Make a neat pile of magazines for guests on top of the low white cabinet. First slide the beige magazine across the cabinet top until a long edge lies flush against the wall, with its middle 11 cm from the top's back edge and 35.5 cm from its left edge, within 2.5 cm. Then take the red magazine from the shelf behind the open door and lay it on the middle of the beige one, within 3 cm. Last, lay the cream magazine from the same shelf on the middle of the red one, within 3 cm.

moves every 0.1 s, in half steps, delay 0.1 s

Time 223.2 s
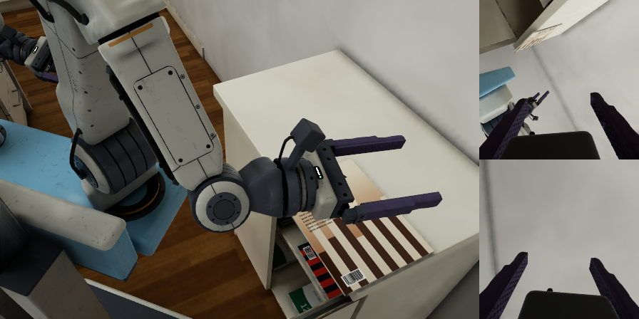C547 R554591330598507521480492598080e458530348 L415624436594507466534463586080e356547443

hold
R505498509495496499500
R515492521485492497500
R529486541468484493500
R539480559455478489500
R539480567444472486500
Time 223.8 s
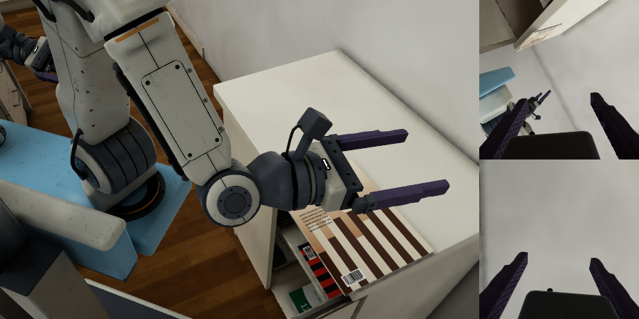C547 R558589336596507527473508596080e459530349 L415624436594507466534463586080e356547443

R532480567438470485500
R523482560436468482500
R514482552436466482500
R508484546437466479500
R501486541437466479500
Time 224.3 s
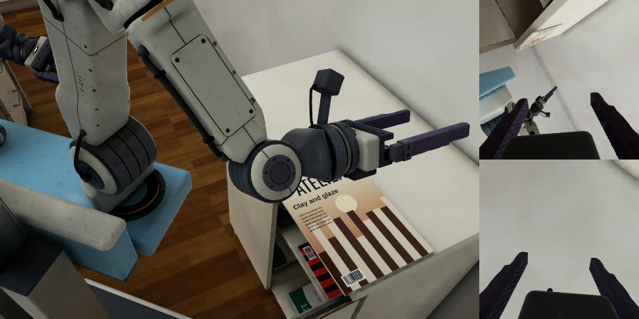C547 R563586348589512544456552573080e460530350 L415624436594507466534463586080e356547443

R496490537439466478500
R491492533440464480500
R489492529440464480500
R486492527439464478500
R484494523439464478500
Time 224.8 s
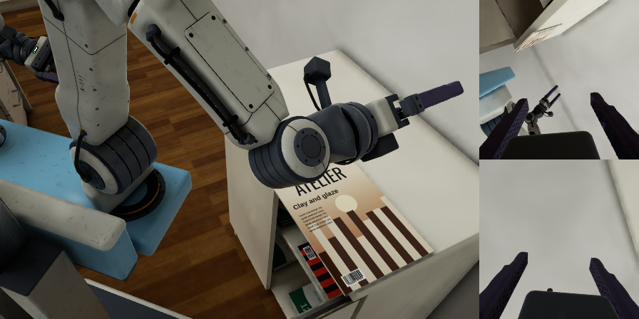C547 R561584355578522558454584530080e459530351 L415624436594507466534463586080e356547443

R482496520440464477500
R482496517440462477500
R480496514440462477500
R479496512441462479500
R477496511441462479500
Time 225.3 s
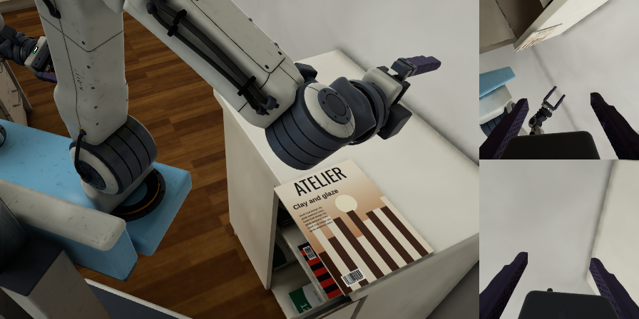C547 R557583359566537565468592479080e457529352 L415624436594507466534463586080e356547443

R477498509441462479500
R476498507440462477500
R478496506441462479500
R479496503441460479500
R478494501441460479500
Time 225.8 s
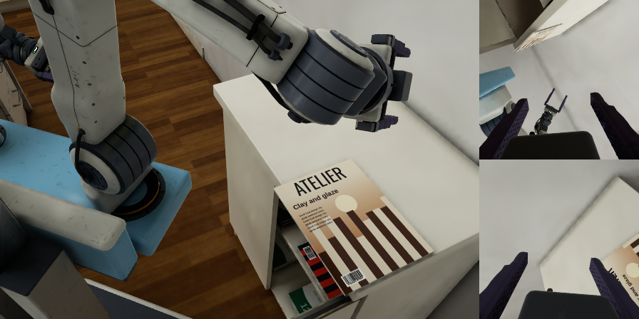C547 R553582361556555562495577436080e454529354 L415624436594507466534463586080e356547443

R478496499441460479500
R478494499441460479500
R480494498441460479500
R481492495442458480500
R480490493442458480500
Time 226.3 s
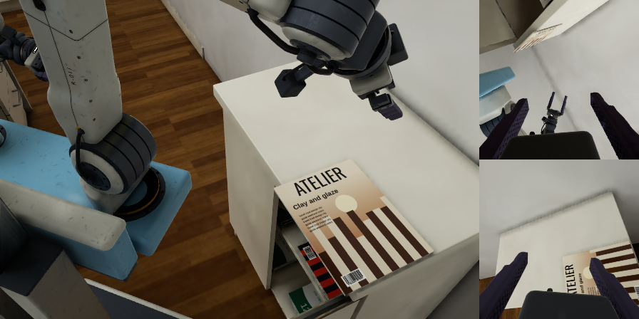C547 R548581360549572550528541413080e450529357 L415624436594507466534463586080e356547443

R482490492445460481500
R484490493448462482500
R487490494457468486500
R490492494466474490500
R494494497477484492500
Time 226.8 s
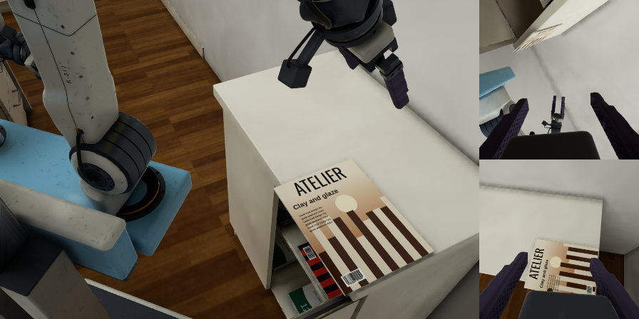C547 R545579359547581535554505416080e445528359 L415624436594507466534463586080e356547443

R496496498
hold
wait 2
R500502500 L500502500
R500508500e502508499 L500506500e500508500
R500516500e502516499 L500516500e500516500
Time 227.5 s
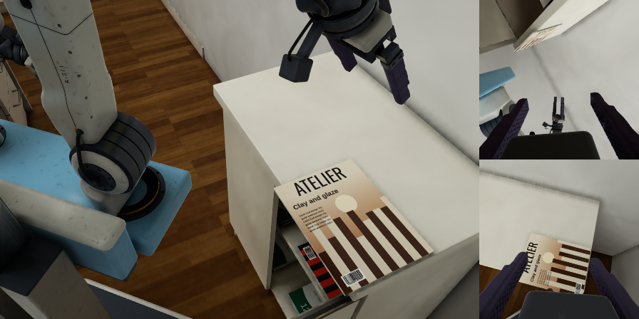C547 R544579359547582532557500418080e444529359 L415624436594507466534463586080e356548443

R500526500e502526499 L500526500e501526497
R500534500e502536499 L500534500e501534497
R500542500e502544499 L500542500e501544497
R500552500e502550499 L500550500e500552500
R500560500e500552500 L500560500e500558507
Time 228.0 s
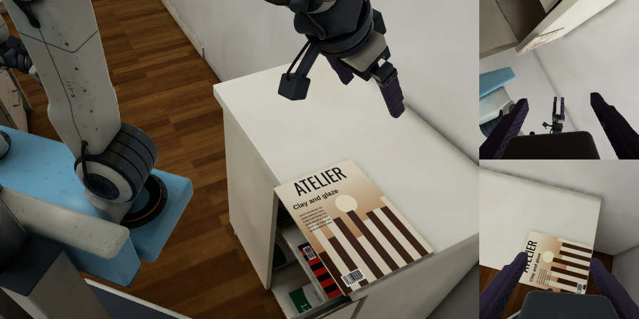C547 R544587359547582532557500418080e444536359 L415632436594507466534463586080e356555443

R500566500e500552500 L500566500e500564512
R500560500e500552500 L500560500e500560507
R500558500e500552500 L500558500e500556504
R500550500e500552500 L500550500e501550497
R500550500e500552500 L500552500e499552498
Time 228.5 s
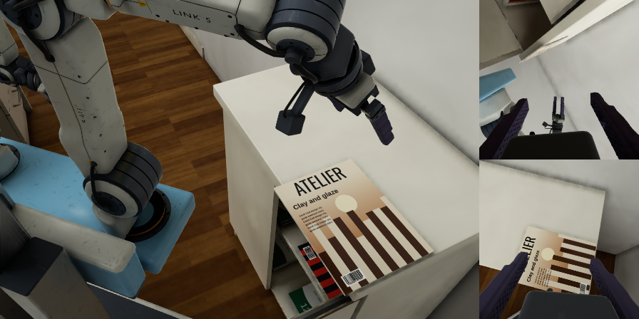C547 R544600359547582532557500418080e444547359 L415645436594507466534463586080e356568445

R500550500e500552500 L500552500e499552498
R500554500e500552500 L500554500e501554502
R500552500e500552500 L500552500e500552500
R500550500e500552500 L500550500e501550497
R500552500e500552500 L500552500e500552500
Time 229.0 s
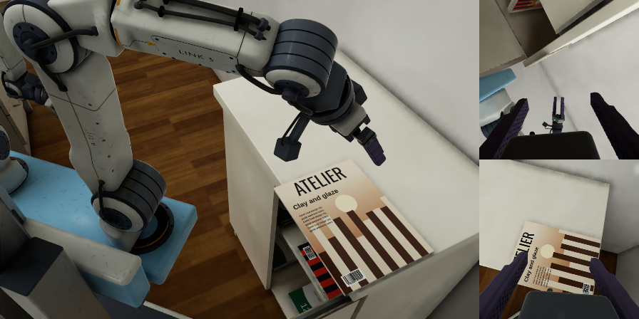C547 R544610359547582532557500418080e444559359 L415656436594507466534463586080e356579445

R500552500e500552500 L500552500e500552500
R500552500e500552500 L500552500e500552500
R500550500e500552500 L500550500e499550498
R500550500e500552500 L500550500e501550497
R499554498e500552500 L500552500e500552500
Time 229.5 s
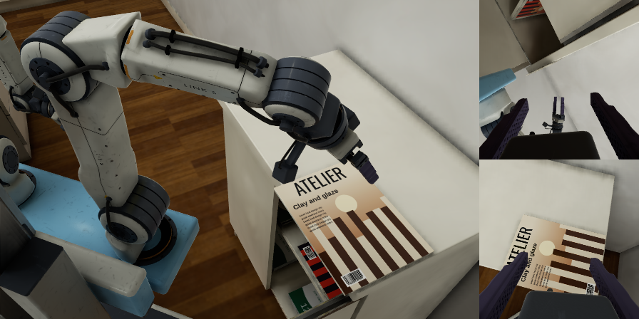C547 R544621359547582532557500418080e444570359 L415666436594507466534463586080e356590445

R499554498e500552500 L500554500e500554500
R500552500e500554500 L500552500e500552500
R500552500e500554500 L500554500e500554500
R500550500e500554500 L500552500e501552497
R500554500e500554500 L499552498e499554498
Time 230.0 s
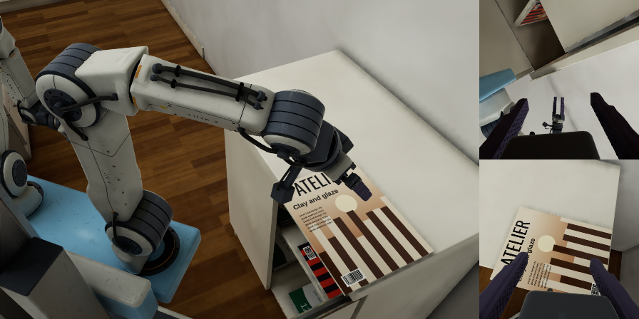C547 R544633359547582532557500418080e444581359 L415678436594507466534463586080e356601445

R500554500e500554500 L499552498e500552500
R500554500e502552499 L500554500e500554500
R500552500e500552500 L500554500e500554500
R500552500e500554500 L500552500e500552500
R500552500e500552500 L500552500e500552500
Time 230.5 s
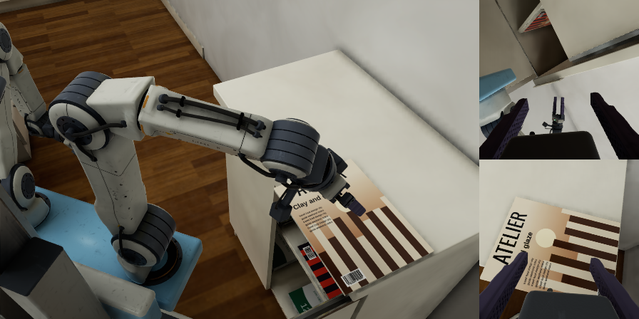C547 R544644359547582532557500418080e444592359 L415689436594507466534463586080e356613445

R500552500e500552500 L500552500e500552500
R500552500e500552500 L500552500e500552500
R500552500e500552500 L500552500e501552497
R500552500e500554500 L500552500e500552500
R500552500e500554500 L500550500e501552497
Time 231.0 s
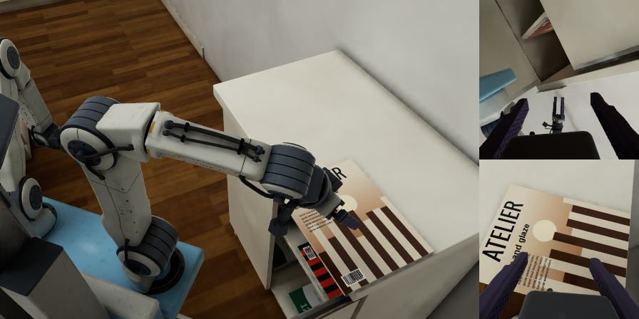C547 R544655359547582532557500418080e444603359 L415700436594507466534463586080e356624445

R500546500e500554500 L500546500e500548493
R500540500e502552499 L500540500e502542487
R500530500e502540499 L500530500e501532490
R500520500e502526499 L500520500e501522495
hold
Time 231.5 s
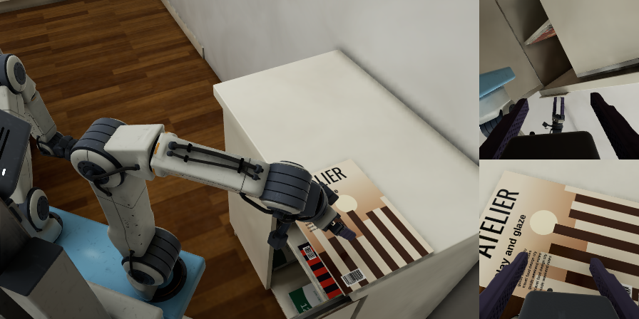C547 R544663359547582532557500417080e444613359 L415708436594507466534463586080e356632443

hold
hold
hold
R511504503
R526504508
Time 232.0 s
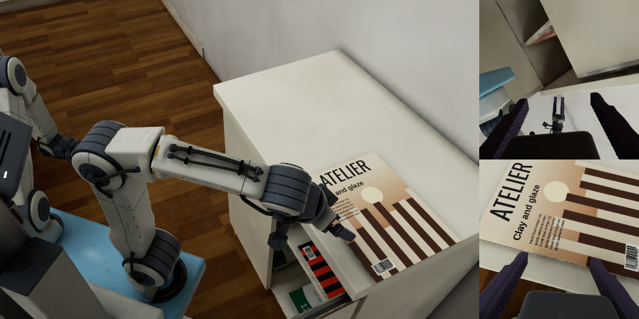C547 R545663359547582532557500418080e444613359 L415708436594507466534463586080e356632443

R550506519500498500500
R568508525
R568508525
R553506520
R531504510
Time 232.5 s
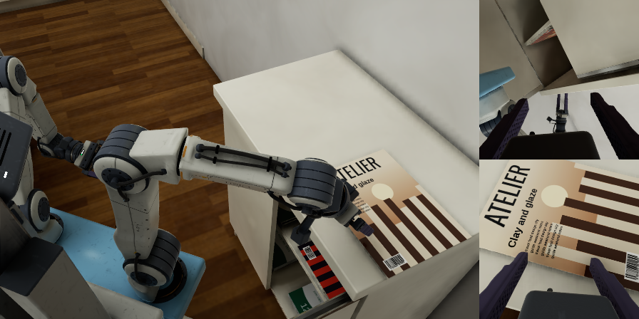C547 R556665363547582533557500418080e455614357 L415709436594507466534463586080e356632443

hold
R503500501
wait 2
R500502500
R500508500
R500512500
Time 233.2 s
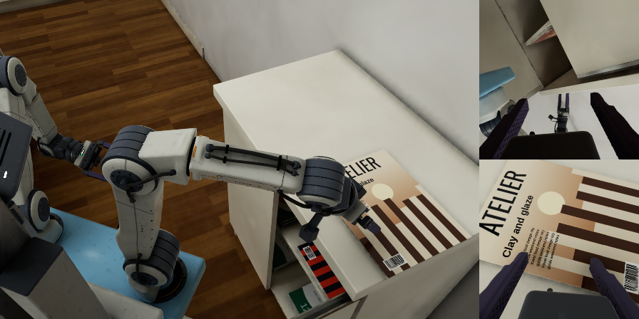C547 R558665364547582533557500418080e456614356 L415709436594507466534463586080e356632443

R500514500
R500514500
R500514500
R500516500
R500514500
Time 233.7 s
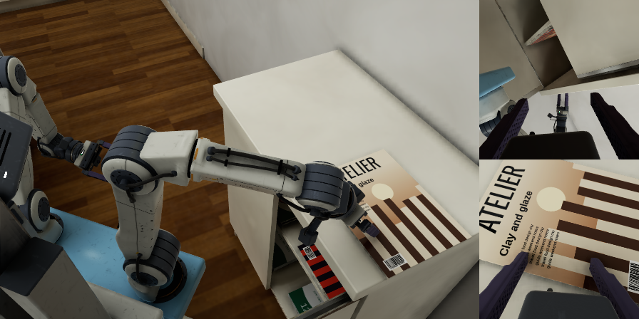C547 R558668364547582533557500418080e456614356 L415709436594507466534463586080e356632443

R500514500
R500514500
R500500500
hold
hold
